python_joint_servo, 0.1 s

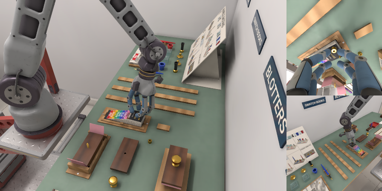R joints -25 21 124 -11 48 65, 655 131 916, -14 -22 -96, 85 -52 0, 15, tips 19 -16 147, 18 16 147, -18 15 147, -18 -15 147. Torso joints 384. Base. Camera 845 -433 1498, -22 73 -65, 96 29 0
arm.servo_j([-0.439, 0.374, 2.160, -0.196, 0.841, 1.137])
arm.gripper.move(0.015)
arm.move_thumb(0.019, -0.016, 0.147)
arm.move_index(0.018, 0.016, 0.147)
arm.move_middle(-0.018, 0.015, 0.147)
arm.move_ring(-0.018, -0.015, 0.147)
torso.move(0.384)
base.move(0.000, 0.000, 0.000)

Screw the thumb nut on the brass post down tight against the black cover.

arm.servo_j([-0.479, 0.349, 2.208, -0.340, 0.757, 0.826])
arm.gripper.move(0.016)
arm.move_index(0.018, 0.015, 0.147)
